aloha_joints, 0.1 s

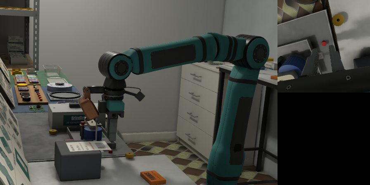R joints -17 -14 113 0 80 14, 496 136 58, 0 0 -100, -6 100 0, 24. Base. Camera 708 1407 465, -22 -95 -20, -98 21 6
[-0.303, -0.236, 1.969, -0.001, 1.403, 0.240, 0.22, 0.000, 0.000, 0.000]

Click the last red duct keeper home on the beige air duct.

[-0.304, -0.236, 1.979, 0.001, 1.393, 0.240, 0.22, 0.000, 0.000, 0.000]
